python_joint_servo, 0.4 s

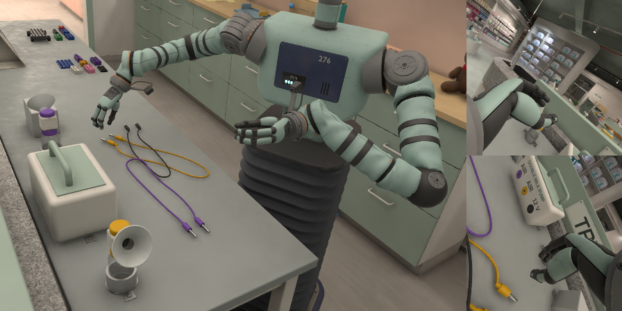R joints -39 54 33 121 70 -62 16, 270 -548 97, 4 -21 -98, 100 -4 5, 26, tips 13 20 105, 18 58 105, 4 59 105. L joints 48 34 -55 131 140 81 -53, 446 -35 314, 45 -89 -8, -89 -44 -6, 26, tips 13 -20 104, 18 -58 105, 3 -59 105. Torso joints 316. Base. Camera 1175 250 708, -80 -32 -51, -43 90 11
right.servo_j([-0.685, 0.938, 0.584, 2.113, 1.216, -1.076, 0.287])
right.gripper.move(0.026)
right.move_thumb(0.013, 0.020, 0.105)
right.move_index(0.018, 0.058, 0.105)
right.move_middle(0.004, 0.059, 0.105)
left.servo_j([0.842, 0.588, -0.965, 2.290, 2.451, 1.407, -0.919])
left.gripper.move(0.026)
left.move_thumb(0.013, -0.020, 0.104)
left.move_index(0.018, -0.058, 0.105)
left.move_middle(0.003, -0.059, 0.105)
torso.move(0.316)
base.move(0.000, 0.000, 0.000)

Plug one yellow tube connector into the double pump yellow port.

right.servo_j([-0.665, 0.958, 0.579, 2.100, 1.227, -1.140, 0.257])
right.move_middle(0.003, 0.059, 0.104)
left.servo_j([0.841, 0.588, -0.965, 2.290, 2.451, 1.406, -0.918])
left.move_thumb(0.012, -0.020, 0.104)
left.move_index(0.017, -0.058, 0.105)
left.move_middle(0.004, -0.059, 0.105)
